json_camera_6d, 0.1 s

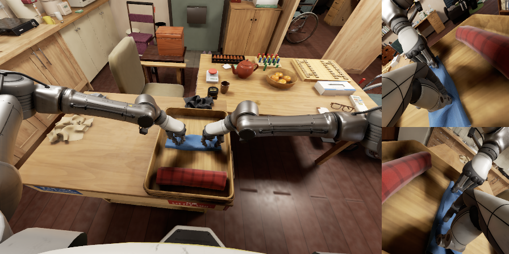R 93 82 714, 1 63 77, -99 -11 9, 17, tips 15 27 135, 17 74 135, 7 47 80, -11 43 71. L -65 71 723, 0 63 77, -100 -6 4, 0, tips 19 -50 133, 17 -64 134, 7 -49 68, -11 -47 60. Base. Camera 637, 0 -63 -78
{"right": {"position": [0.093, 0.082, 0.714], "rotation": [-0.143, 0.767, -0.625, -0.990, -0.107, 0.095], "gripper": 0.017, "thumb": [0.015, 0.027, 0.135], "index": [0.017, 0.074, 0.135], "middle": [0.007, 0.047, 0.080], "ring": [-0.011, 0.043, 0.071]}, "left": {"position": [-0.065, 0.071, 0.723], "rotation": [-0.071, 0.772, -0.632, -0.997, -0.058, 0.041], "gripper": 0.000, "thumb": [0.019, -0.050, 0.133], "index": [0.017, -0.064, 0.134], "middle": [0.007, -0.049, 0.068], "ring": [-0.011, -0.047, 0.060]}, "base": [0.000, 0.000, 0.000]}

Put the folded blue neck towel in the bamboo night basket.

{"right": {"position": [0.092, 0.082, 0.714], "rotation": [-0.143, 0.767, -0.625, -0.990, -0.107, 0.095], "gripper": 0.017, "thumb": [0.015, 0.027, 0.134], "index": [0.016, 0.074, 0.135], "middle": [0.007, 0.047, 0.080], "ring": [-0.011, 0.043, 0.071]}, "left": {"position": [-0.065, 0.069, 0.721], "rotation": [-0.076, 0.773, -0.630, -0.997, -0.073, 0.031], "gripper": 0.000, "thumb": [0.023, -0.084, 0.114], "index": [0.024, -0.032, 0.118], "middle": [0.007, -0.048, 0.068], "ring": [-0.011, -0.046, 0.061]}, "base": [0.000, 0.000, 0.000]}
